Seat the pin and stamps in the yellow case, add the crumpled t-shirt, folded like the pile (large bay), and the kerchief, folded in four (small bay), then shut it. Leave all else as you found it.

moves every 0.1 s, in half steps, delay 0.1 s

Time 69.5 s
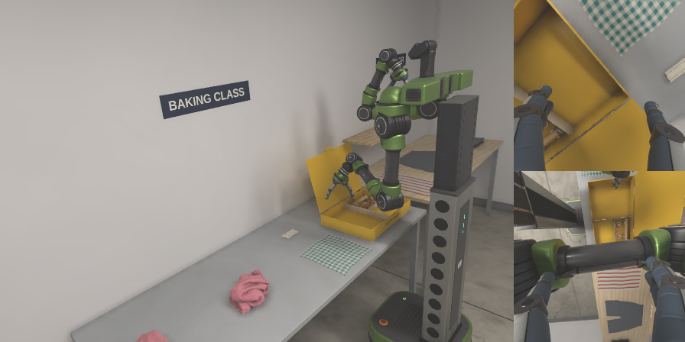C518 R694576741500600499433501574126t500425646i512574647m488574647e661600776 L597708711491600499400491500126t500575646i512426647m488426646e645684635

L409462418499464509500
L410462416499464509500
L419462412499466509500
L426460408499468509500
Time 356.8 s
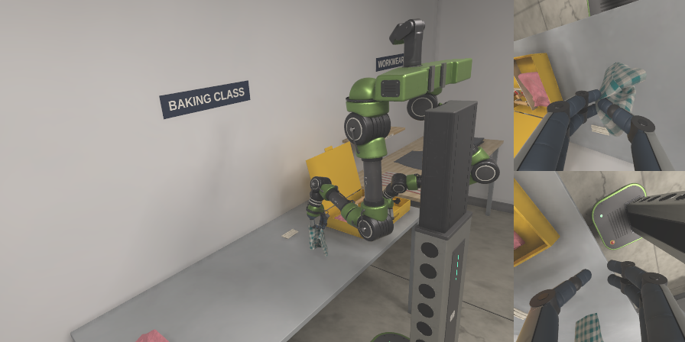C518 R636717644482598488536495407022t500480645i512520646m488519647e726642598 L557705627521593530415533458000t500506646i512494648m488494647e595663539

R451468547510506505500 L510498509511532524500
R455468552508506504500 L512498509511530524500
R461468557506504500500 L512498509511530524500
R464468558504504501500 L512498509509530524500
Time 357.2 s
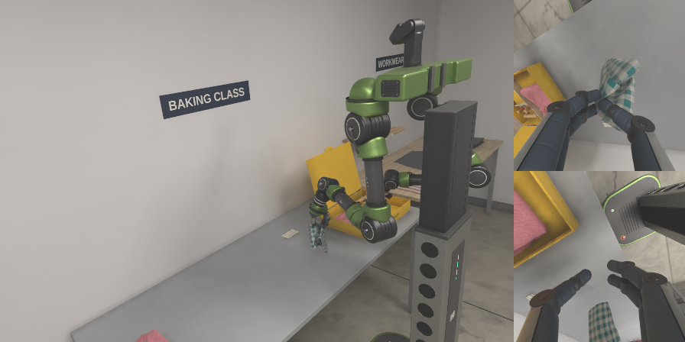C518 R628712652479598494533501406022t500480645i512520646m488519647e721646599 L559705629514594532406523475000t500506645i512494648m488494647e596662535

R464470558504506499500 L512498509509532524500
R464470558 L512498509509532524500
R464470560501506497500 L514498510507530525500
R466470559501506497500 L517500511505530526500
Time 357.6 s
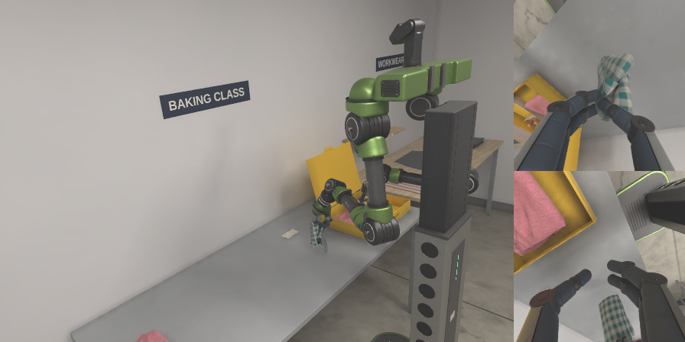C518 R622707662479598496530503405022t500480645i512520646m488519647e710652600 L561705630507594535401509494000t500506645i512494648m488494647e596661529

R466470559504506499500 L517500513503530526500
R466470559504506499500 L517500511501530527500
R474472558 L517500511499530528500
R485474559502506499500 L519500510499530528500
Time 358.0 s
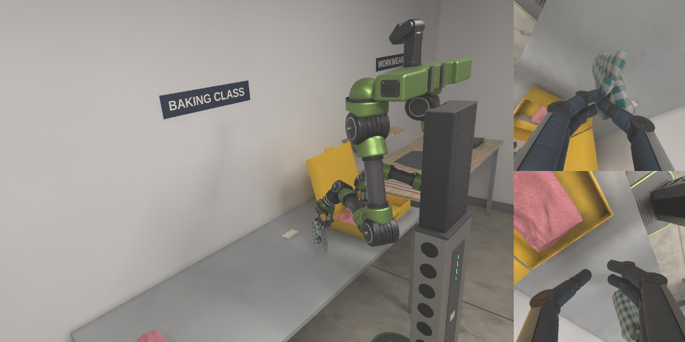C518 R615701674480598498526504404022t500480645i512520646m488519647e696659606 L563705633497593536402491515000t500506645i512494648m488494647e593660524

R508478559 L519500512499530528500
R527482558500506500500 L519498512499530528500
R542484557 L519498512499530528500
R546486558500506500500 L519500510501530527500
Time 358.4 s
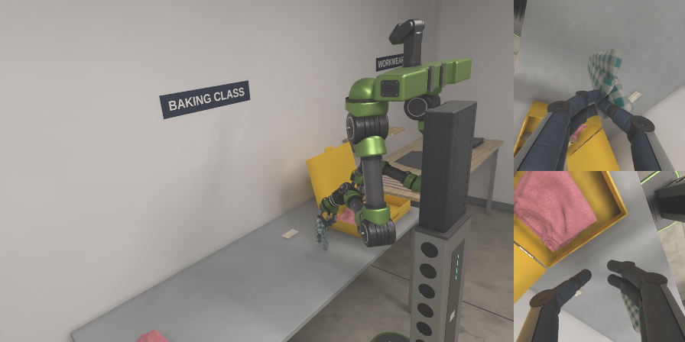C518 R616697685480598499523504403022t500480645i512520646m488519647e689661607 L566705635488592536409475532000t500505645i512494648m488494647e590659523

R548486557500506500500 L519500510501530527500
R548486557499506498500 L519500510499530528500
R546486558 L517498513499530528500
R543486555499504498500 L517500511501528527500
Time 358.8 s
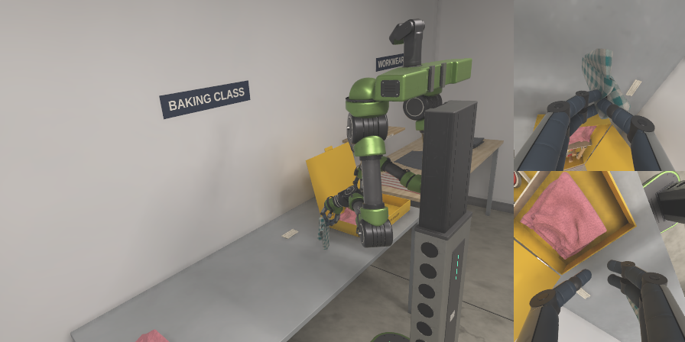C518 R624695695480598499520503402022t500480645i512520646m488519647e682662608 L569705637479590539422461548000t500505645i512494648m488494647e588659521

R531490538500504500500 L511500507500520519500
R517494517 L507500502
hold
hold
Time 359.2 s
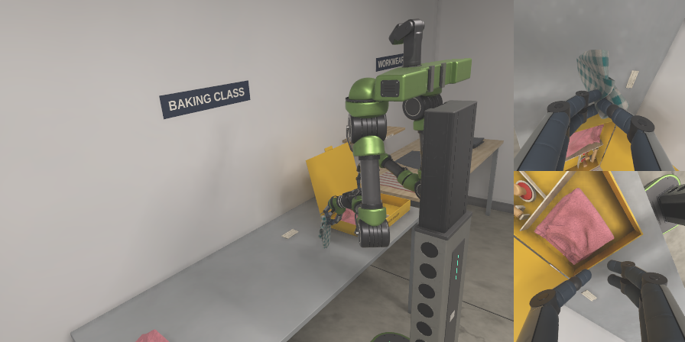C518 R629694701480598499518502402022t500480645i512520646m488519647e680662610 L571705639474587542432453556000t500505645i512494648m488494647e586658520

hold
hold
hold
hold
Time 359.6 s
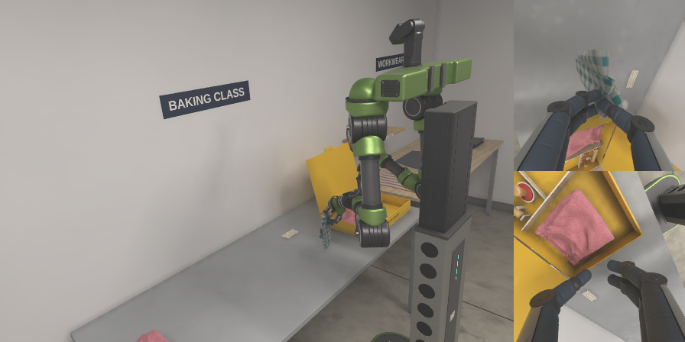C518 R629694701481598499518503402022t500480645i512520646m488519647e680662610 L571705639474587542432453556000t500505645i512494648m488494647e586658520

R502498499
hold
hold
hold
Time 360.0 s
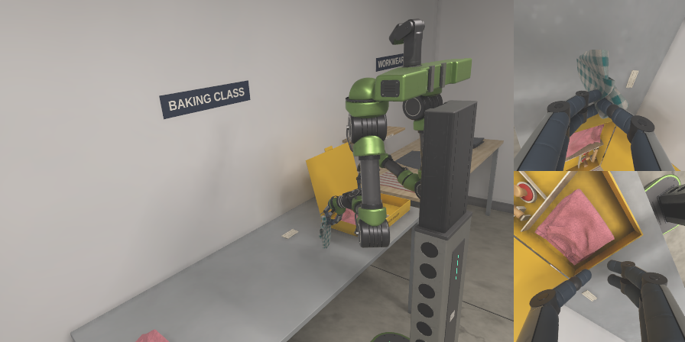C518 R629694701481598499518503402022t500480645i512520646m488519647e680662610 L571705639474587542432453556000t500505645i512494648m488494647e586658520

B500499500
B500494500
R502500499 B500487500
B500478500
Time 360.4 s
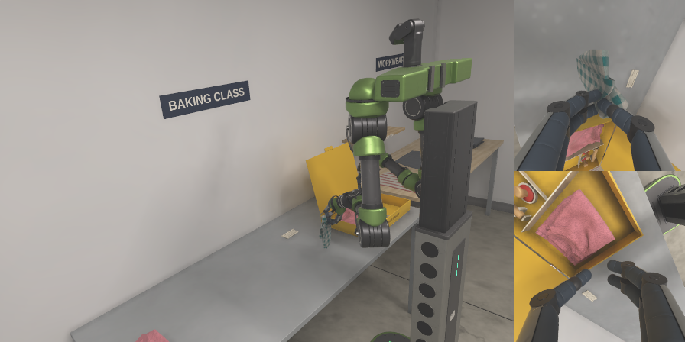C518 R630693702481598499518503402022t500480645i512520646m488519647e681662611 L571705639475587542432453556000t500505645i512494648m488494647e587658521

B501470500
B501463500
B501457500
L503500501 B501451500
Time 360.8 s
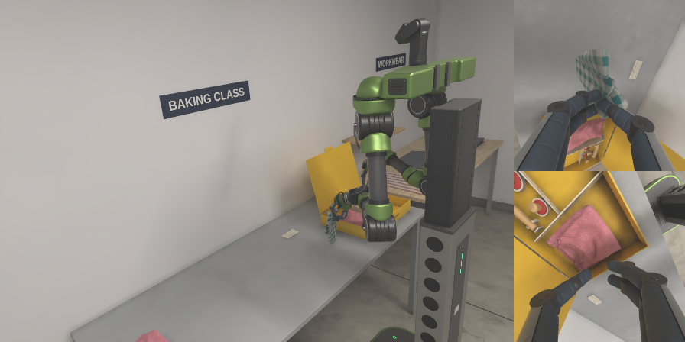C518 R642694713481598499518503402022t500480645i512520646m488519647e693662622 L584705651474587542432453556000t500505645i512494648m488494647e599658532

B501445500
B501441500
B501438500
B501436500
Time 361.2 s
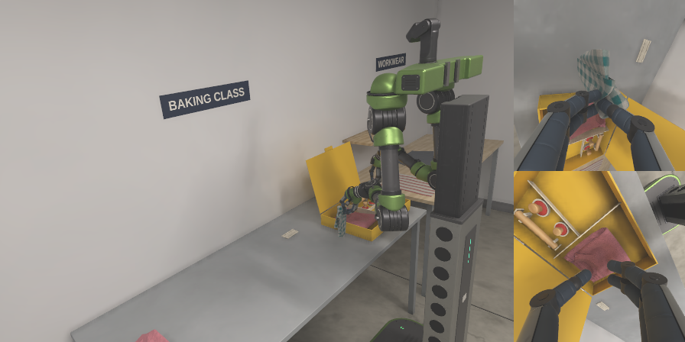C518 R660693730481598499518503402022t500480645i512520646m488519647e711662639 L602705668474587542432453556000t500505645i512494648m488494647e618658549

B501434500
B501433499
B501434499
B502436500
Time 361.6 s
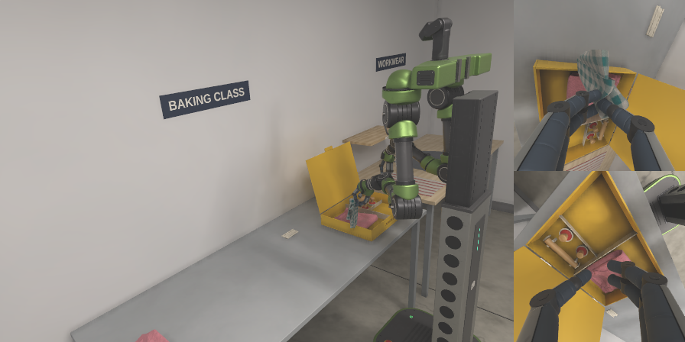C518 R682694750481598499518503402022t500480645i512520646m488519647e733662659 L624705688474587542432453556000t500505645i512494648m488494647e639658569

B502438500
B501441500
B501445500
B501450500
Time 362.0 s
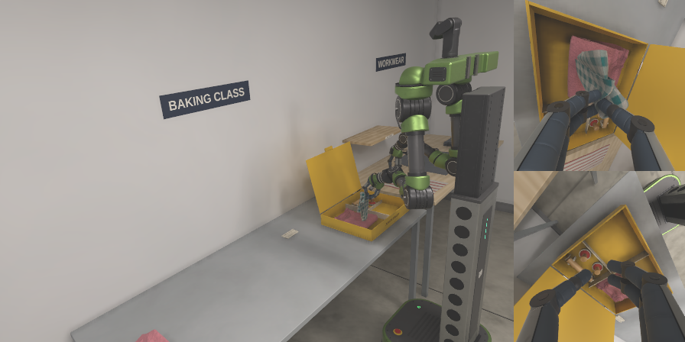C518 R701694768480598499518502402022t500480645i512520646m488519647e751662676 L643705705474587542432453556000t500505645i512494648m488494647e658658586

B501456500
B500463500
B500470500
B500478500
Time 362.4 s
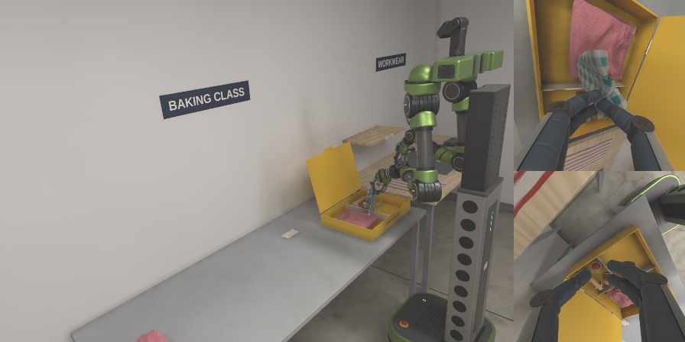C518 R714694779480598499518502402022t500480645i512520646m488519647e764662687 L655705717474587542432453556000t500505645i512494648m488494647e670658598

B501486500
B500494500
hold
hold
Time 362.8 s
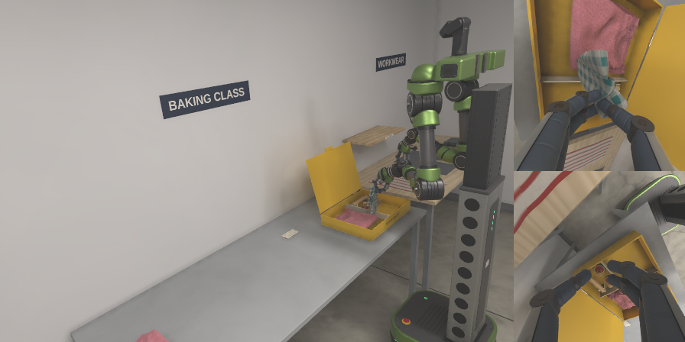C518 R716694781480598499518502402022t500480645i512520646m488519647e767662690 L658705719474587542432453556000t500505645i512494648m488494647e673658600

hold
hold
hold
hold
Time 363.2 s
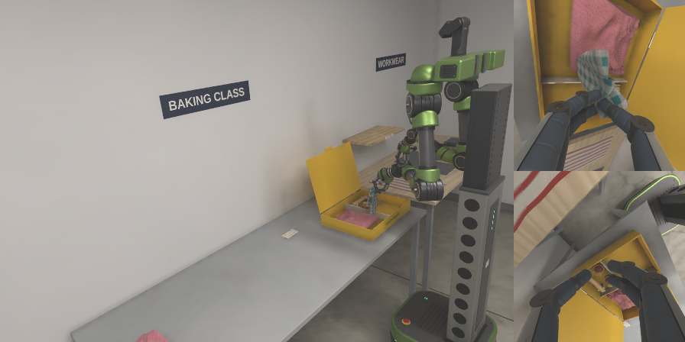C518 R716694781481598499518503402022t500480645i512520646m488519647e766662690 L657705719474587542432453556000t500505645i512494648m488494647e673658600

hold
hold
hold
hold
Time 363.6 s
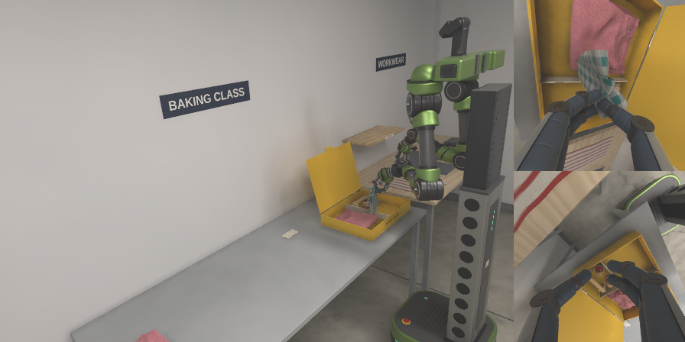C518 R716694781481598499518503402022t500480645i512520646m488519647e766662690 L657705719474587542432453556000t500505645i512494648m488494647e673658600

hold
hold
hold
hold
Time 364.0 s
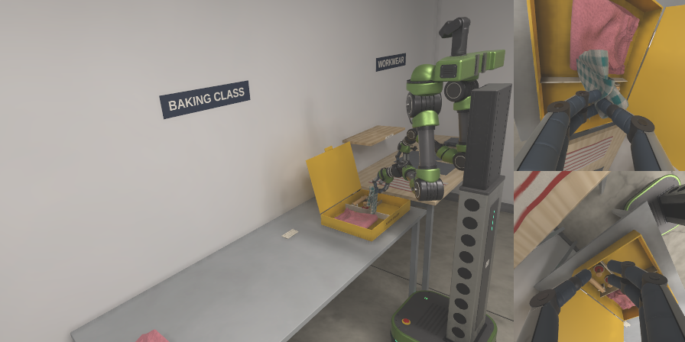C518 R716694781481598499518503402022t500480645i512520646m488519647e766662690 L657705719474587542432453556000t500505645i512494648m488494647e673658600

hold
Rt500496500i500503500m500504500 L512498510503500503500
Rt500488500i500511500m500512500 L525496523507502508500
Rt500480500i500519500m500520500 L535496532508502510500
Rt500476500i500525500m500525500 L536496534509502512500
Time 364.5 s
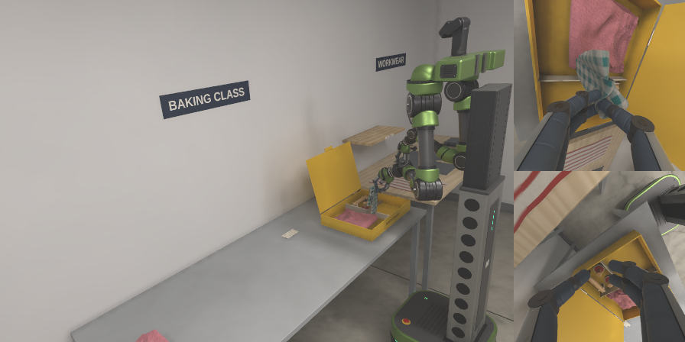C518 R716694781481598499518503402036t500473646i512526647m488525647e766662690 L660705721472585544434450555000t500505645i512494648m488494647e671659603

Rt500474500i500527500m500527500 L536496534508500510500
Rt500473500i500526500m500528500 L536494534510502511500
Rt500473500i500525500m500528499 L536494534510502509500
Rt500484500i500521499m500516500 L536496534510502511500
